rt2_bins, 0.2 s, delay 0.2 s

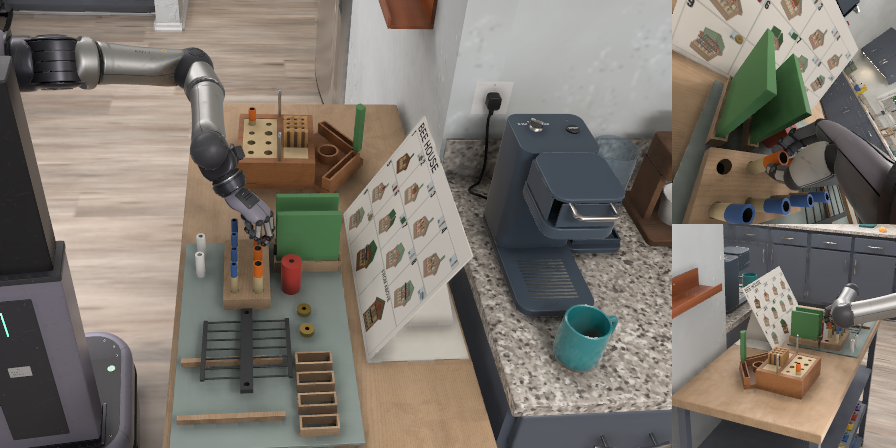R -198 -522 920, 0 0 -100, -67 -74 0, 11, tips 13 27 104, 20 51 105, 5 50 105, -8 34 54. Base. Camera -1289 -403 1897, 74 -19 -65, -19 -98 6

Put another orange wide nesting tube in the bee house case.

0 128 128 138 128 128 128 255 128 128 128 128 128 128 128 128 128 128 128 127 128 128 128
